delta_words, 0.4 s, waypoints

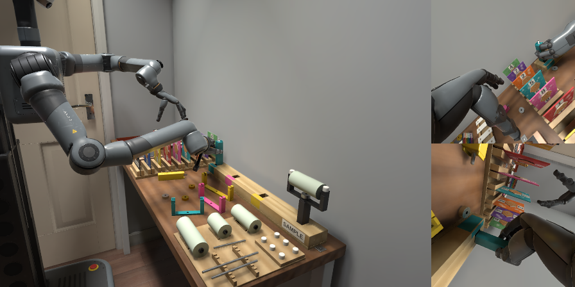R 15 374 1131, 76 37 54, -57 -3 82, 16, tips 17 31 123, 25 64 125, 6 63 124, -14 43 56. L -205 269 1284, 0 100 0, -95 0 -31, 96, tips 17 13 122, 29 -106 123, 6 -107 125, -18 -107 121. Base. Camera 476, 0 29 96, 100 -2 0

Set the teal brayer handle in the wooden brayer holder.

R down 1 near 2 tipaway 0 close 15t504526490i499486495m500488495r500500500 L right 1 down 1 tipaway 0
